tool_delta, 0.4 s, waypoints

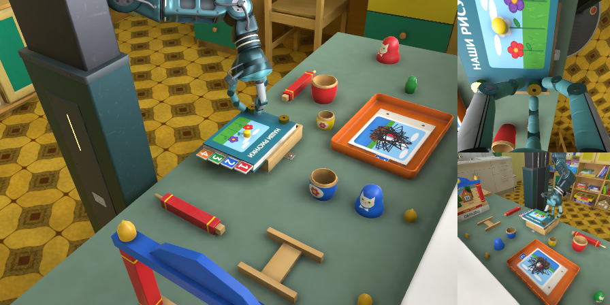R 20 594 926, -1 100 0, -42 0 91, 34, tips 0 -25 152, 22 13 152, -21 12 152. Base. Camera 670, -5 63 78, 100 7 0

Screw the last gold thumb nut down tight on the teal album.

R500501500500499416491t500505500i495498500m504498500
